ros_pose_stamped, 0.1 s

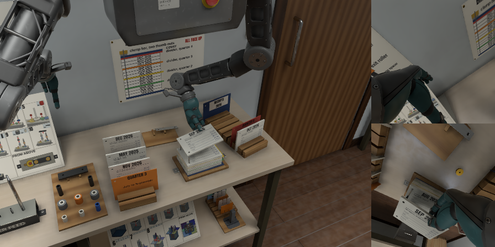R 92 -135 133, -100 1 -7, 7 -17 -98, 0, tips 15 39 124, 23 54 126, 6 54 125, -10 42 56. L 284 347 295, 0 0 -100, -100 0 0, 96, tips 15 12 123, 21 -106 124, 4 -106 125, -13 -107 122. Base. Camera -777 295 915, 73 -31 -61, -39 -92 0
right_pose: {position: {x: 0.0920, y: -0.1352, z: 0.1334}, orientation: {x: -0.560, y: -0.469, z: 0.521, w: 0.442}}
right_gripper: {position: 0.0004}
right_thumb: {thumb_x: 0.0148, thumb_y: 0.0389, thumb_z: 0.1245}
right_index: {index_x: 0.0229, index_y: 0.0543, index_z: 0.1262}
right_middle: {middle_x: 0.0063, middle_y: 0.0543, middle_z: 0.1250}
right_ring: {ring_x: -0.0099, ring_y: 0.0422, ring_z: 0.0562}
left_pose: {position: {x: 0.2837, y: 0.3474, z: 0.2951}, orientation: {x: 0.707, y: -0.707, z: 0.000, w: 0.000}}
left_gripper: {position: 0.0960}
left_thumb: {thumb_x: 0.0151, thumb_y: 0.0120, thumb_z: 0.1231}
left_index: {index_x: 0.0211, index_y: -0.1057, index_z: 0.1242}
left_middle: {middle_x: 0.0040, middle_y: -0.1062, middle_z: 0.1253}
left_ring: {ring_x: -0.0125, ring_y: -0.1069, ring_z: 0.1215}
base: {forward: 0.0000, left: 0.0000, turn_left: 0.000}

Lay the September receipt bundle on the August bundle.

right_pose: {position: {x: 0.0917, y: -0.1352, z: 0.1305}, orientation: {x: -0.561, y: -0.468, z: 0.521, w: 0.441}}
right_gripper: {position: 0.0000}
right_thumb: {thumb_x: 0.0180, thumb_y: 0.0629, thumb_z: 0.1145}
right_index: {index_x: 0.0204, index_y: 0.0409, index_z: 0.1208}
right_middle: {middle_x: 0.0056, middle_y: 0.0449, middle_z: 0.1198}
right_ring: {ring_x: -0.0099, ring_y: 0.0418, ring_z: 0.0569}
left_pose: {position: {x: 0.2836, y: 0.3474, z: 0.2954}, orientation: {x: 0.707, y: -0.707, z: 0.000, w: 0.000}}
base: {forward: 0.0000, left: 0.0001, turn_left: 0.000}
